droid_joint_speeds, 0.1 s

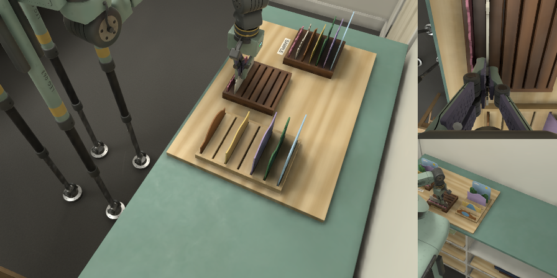R joints -76 99 80 121 77 94 50, 618 98 86, 0 0 -100, 99 -12 0, 2. Torso joints 619. Base. Camera 763 -621 794, -19 54 -82, 95 33 0

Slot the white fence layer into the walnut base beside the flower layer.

[0.00, -0.03, 0.05, 0.02, 0.05, -0.03, -0.01, 1.00, 0.000, 0.000, 0.000, 0.00]
